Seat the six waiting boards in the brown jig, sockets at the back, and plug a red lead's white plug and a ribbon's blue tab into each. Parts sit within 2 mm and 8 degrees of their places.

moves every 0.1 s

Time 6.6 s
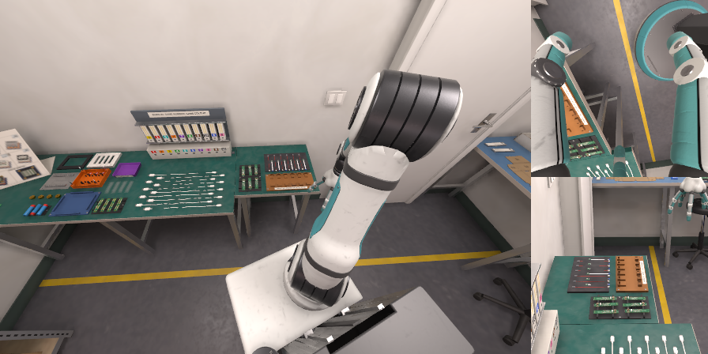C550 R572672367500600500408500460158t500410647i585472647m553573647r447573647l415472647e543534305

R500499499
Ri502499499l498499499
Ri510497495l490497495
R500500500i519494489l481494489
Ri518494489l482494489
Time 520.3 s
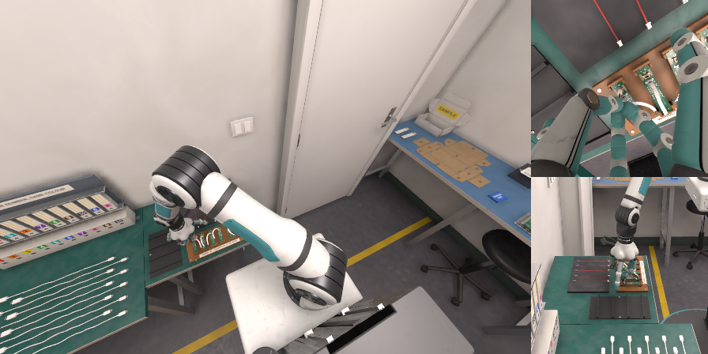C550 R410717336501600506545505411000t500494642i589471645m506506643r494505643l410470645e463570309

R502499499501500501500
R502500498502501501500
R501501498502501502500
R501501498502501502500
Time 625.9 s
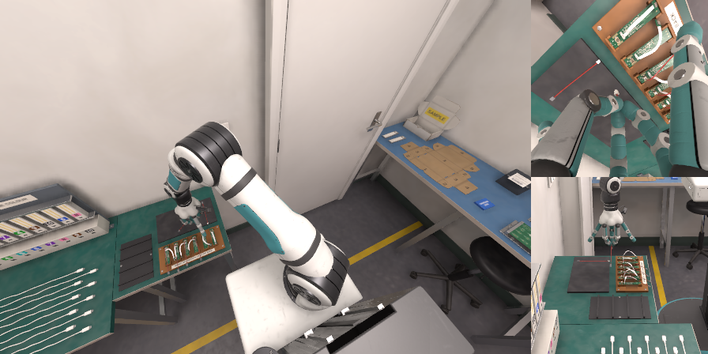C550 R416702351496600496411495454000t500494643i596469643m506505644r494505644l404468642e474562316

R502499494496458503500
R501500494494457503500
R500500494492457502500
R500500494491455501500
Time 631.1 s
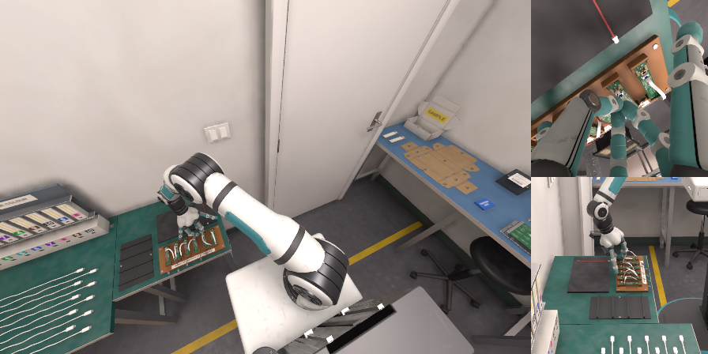C550 R420718343531591474542462418000t500494643i596469643m506505644r494505644l403468642e461587322

R502500499500498502500
R503499499501498503500
R503498500501499504500
R503498499501499504500
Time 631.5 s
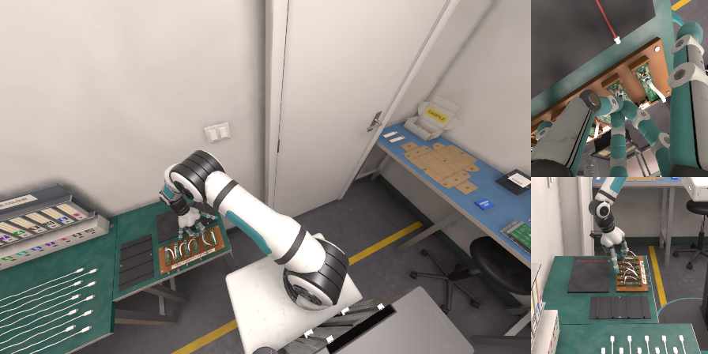C550 R420718343528593475545464418000t500494643i596469643m506505644r494505644l403468642e462585322

R503499499502499504500
R503499499502500504500
R502498499501500504500
R503499499501499504500
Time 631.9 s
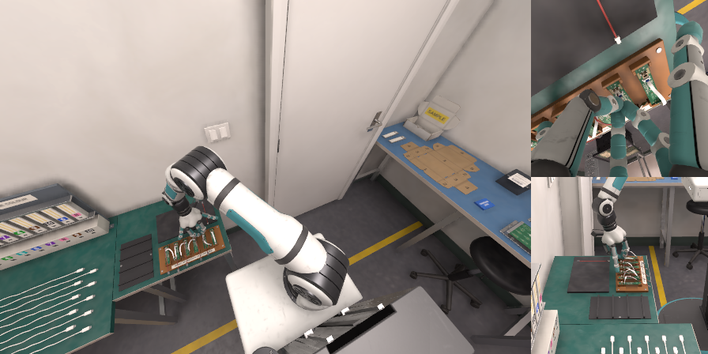C550 R421718343522595478548469418000t500494643i596469643m506505644r494505644l403468642e463582321

R503499500501499503500
R502499500500500503500
R503499500500500504500
R503499500500500504500
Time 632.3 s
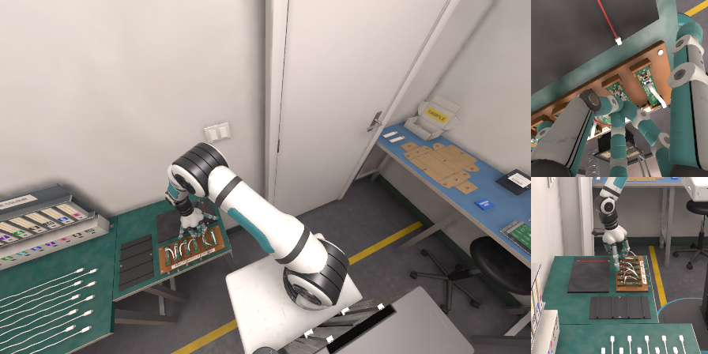C550 R422719343518596478550472418000t500494643i596469643m506505644r494505644l403468642e465579321

hold
hold
R501499500
hold
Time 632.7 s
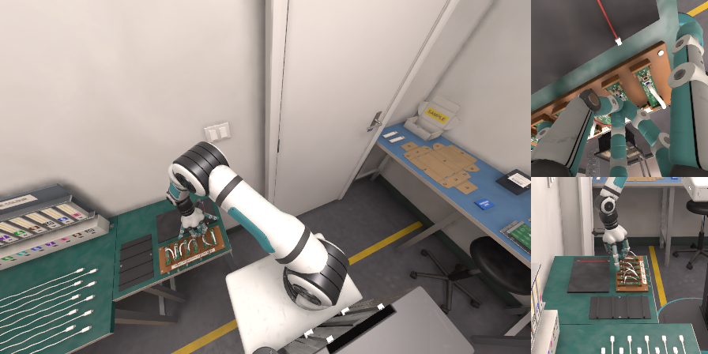C550 R422719343516596478551473418000t500494643i596469643m506505644r494505644l403468642e465579321

hold
R502499499
R502500499i504498497l497499498
R500500500t500498501m499501500r501501500l496499497
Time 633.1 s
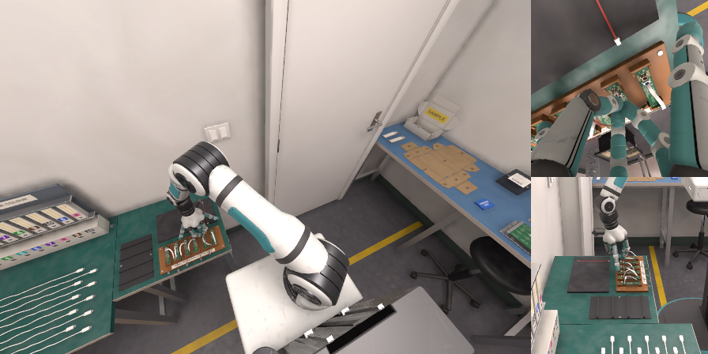C550 R422719343516596478551473418000t500494643i595469643m506505644r494505644l402468641e465579321

R499500502t500491502i510496492m503507501r497507501l490497492
R499500503t500487503i516495487m505510502r495510502l491498493
R500500502500500501500t500495502m501505502r499505502l485496488
R502500498504502504500t500497502m502505502r498505502
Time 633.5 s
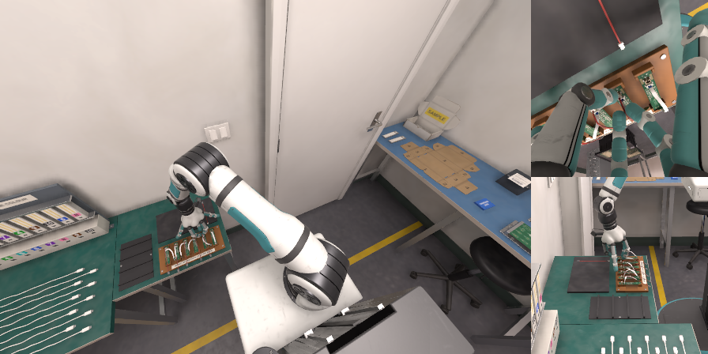C550 R421719344516596478551473418016t500483646i604466637m509513646r490513646l395466636e465580322

R505499494509504506500t500495501i507498494m503505501r497505501l491497492
R506499491512505507500t500491500i506498495m505507500r495507500l496498496
R506500491512505507500t500490500i506498495m506508500r494508500
R506500491511504507500t500491500i504499496m506508500r494508500
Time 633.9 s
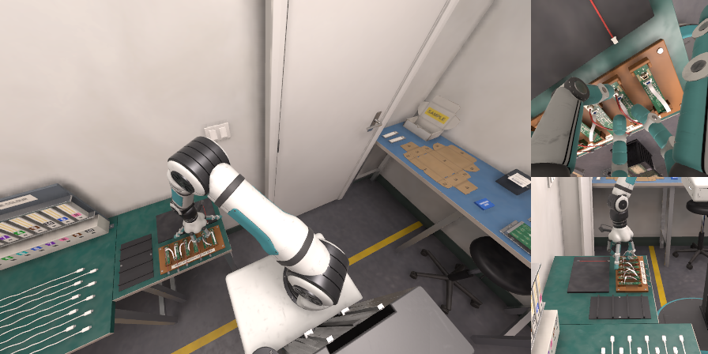C550 R423720341504600495546494411034t500474647i611464631m514520647r485520647l387463629e467572317

R506500492511504507500t500494500
R505500492510504506500i503499497
R505500492509504504500
R504501493505502502500
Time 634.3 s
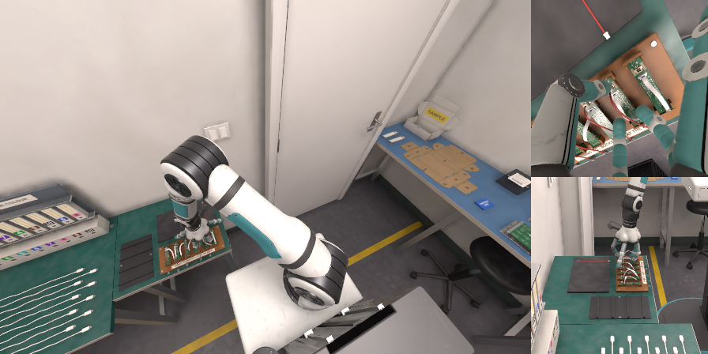C550 R424720338496600509541510409044t500470647i611464631m518524647r482524647l387463629e467567312

R503501495
R503502496500500501500i502499498
R503502496
R503502497i501500499
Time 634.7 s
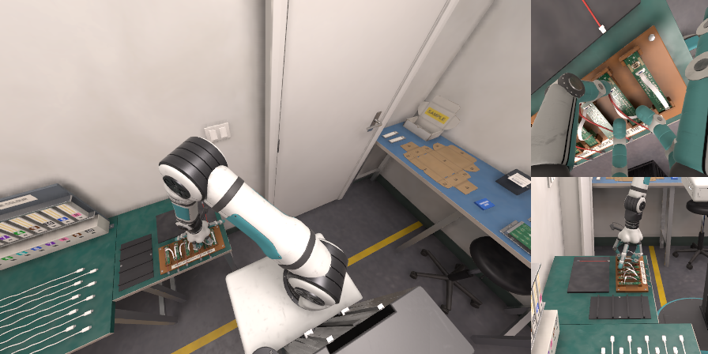C550 R425721337495599509541510409045t500470647i613463629m518525647r482525647l387463629e467567311

R502502499
R501502500
R501503500
R501504499
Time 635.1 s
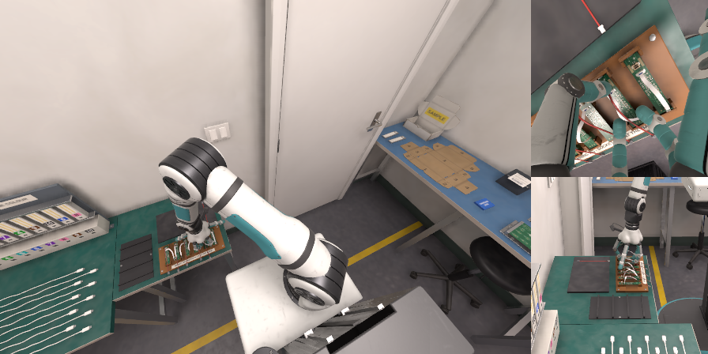C550 R425723337495599510541511409044t500471646i613464629m518525647r482525647l387463629e466568311

R502505499
R502506499
R502508499t500498501
R503509498t500497502
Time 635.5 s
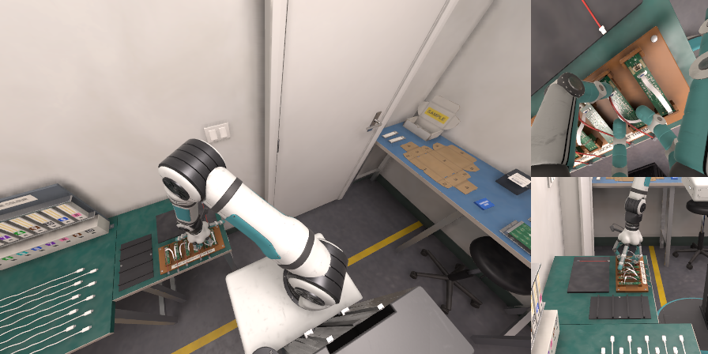C550 R424723337494599511540512409043t500472645i613464629m518525647r482525647l387463629e465568311

R503510498499500499500t500496502
R503512498t500495503
R503513498
Rt500494505
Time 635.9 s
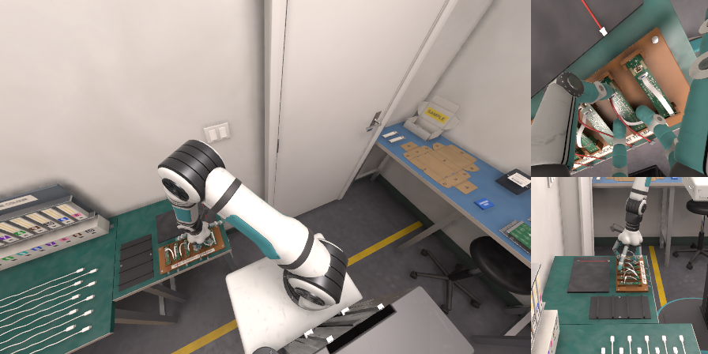C550 R424724338494599512540513409042t500473644i613464629m518525647r482525647l387463629e465569312

R504513497t500493505
Rt500492506
R504513497t500491506
Rt500490506
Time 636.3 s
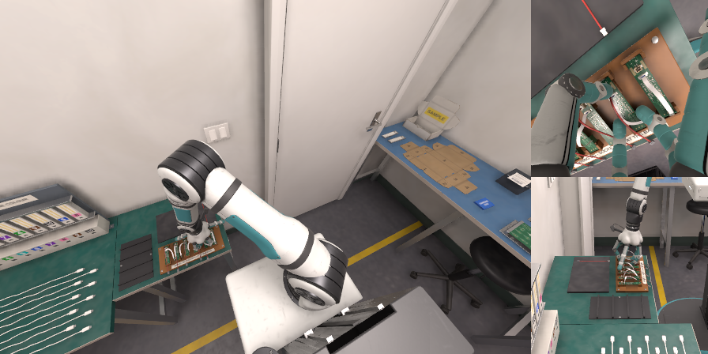C550 R423724338494599512540514409042t500473645i613464629m518525647r482525647l387463629e465569311

Rt500489506
R504513497t500488506
R504509497
R504504498t500488506
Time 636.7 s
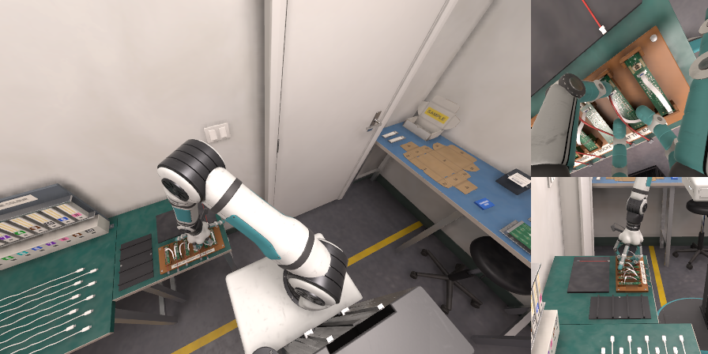C550 R424723337494599512540513409044t500471647i613464629m518525647r482525647l387463629e465568311

R503500499t500488505
R502496500
R502490502t500493501
R501483504t500504498
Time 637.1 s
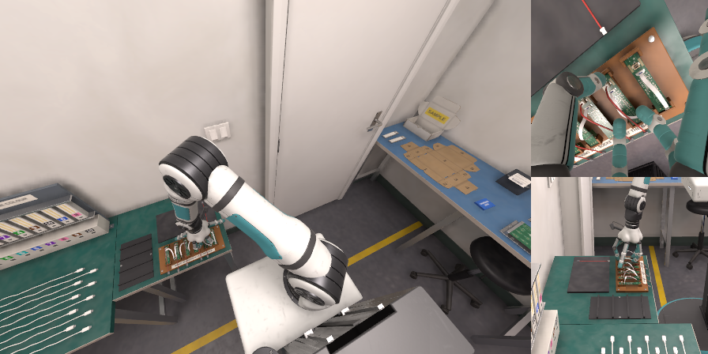C550 R425721337495599510540511409051t500460651i613464629m518525647r482525647l387463629e468566311

R497477509498500499500t500508496
R494474514496501498500t500513497m499498500r501498500
R493476518495505498500t500513498m497495500r503496500
R494480518494511498500t500513499m495492500r505493500
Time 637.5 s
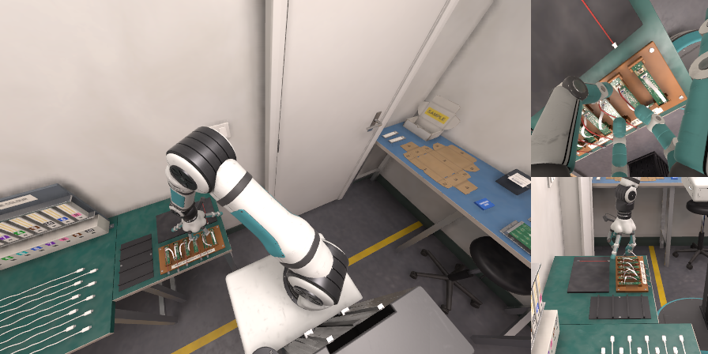C550 R423711343498600505538506407040t500473647i613464629m517523647r483523647l387463629e472562312

R496487514496518499500t500507500m495493500r506491500
R499493509498526499500t500506500r503495500
R501497507499537500500m497496500r503496500
R502498508499546500500t500505498i498500502m497497498r502497498l501500501
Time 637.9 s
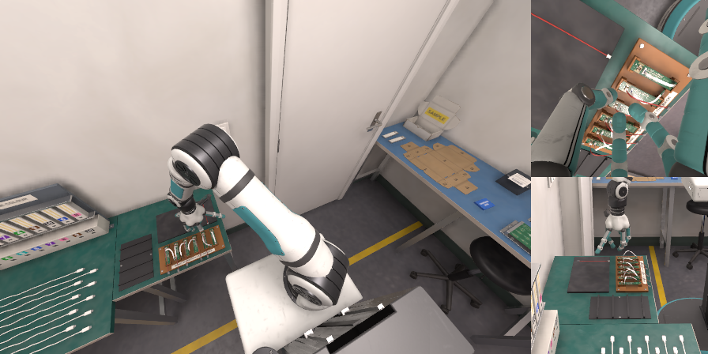C550 R421707348500600501488501401021t500482647i613464629m512515647r488515647l387463629e473562315

R503500508499550500500t500501499i500499500m498498499r502498499l500500499
R503501507500551500500t500499500r501499500
R504502507500552500500
R503503508500552501500
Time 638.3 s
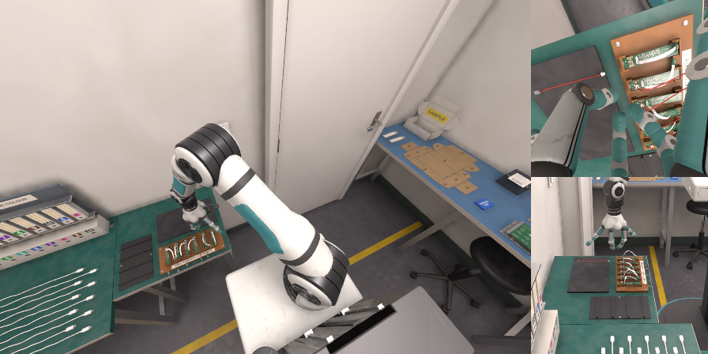C550 R422708352500600500421500439019t500482647i613463629m510514646r490514647l391464633e473564317

R502503509500551501500i500501500l498500498
R501503511500551501500
R501504512500551501500l498499498
R501505512500551501500l495498495
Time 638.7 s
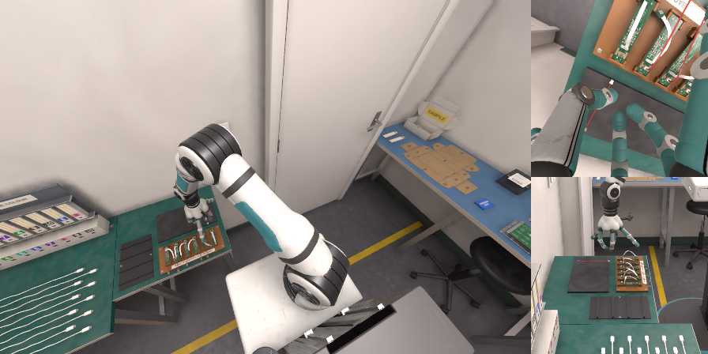C550 R422710357499600500401499513019t500482647i613464629m510514646r490514647l392465634e473566320

R500505513500551501500l495498495
R500506514501551501500
R500509514501551501500l498499498
R500513513500548501500
